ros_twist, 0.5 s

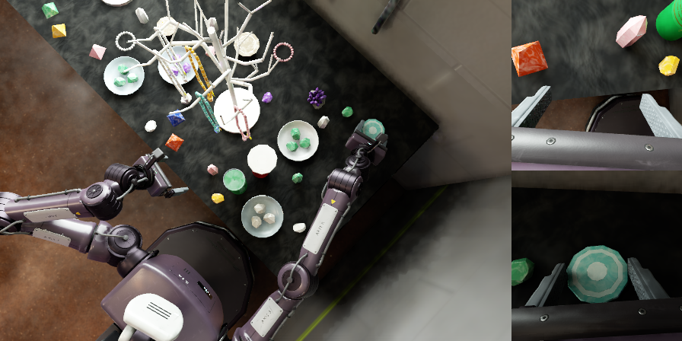R 858 -58 17, 77 17 -62, 21 -98 0, 75. L 315 281 61, 39 -19 -90, -17 -98 13, 110. Camera 413 19 1161, 8 9 -99, 71 -71 0

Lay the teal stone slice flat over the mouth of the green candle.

right_twist: {linear: {x: 0.000, y: 0.001, z: 0.002}, angular: {x: 0.00, y: 0.00, z: 0.00}}
right_gripper: {position: 0.088}
left_twist: {linear: {x: 0.000, y: 0.000, z: 0.000}, angular: {x: 0.00, y: 0.00, z: 0.00}}
left_gripper: {position: 0.110}
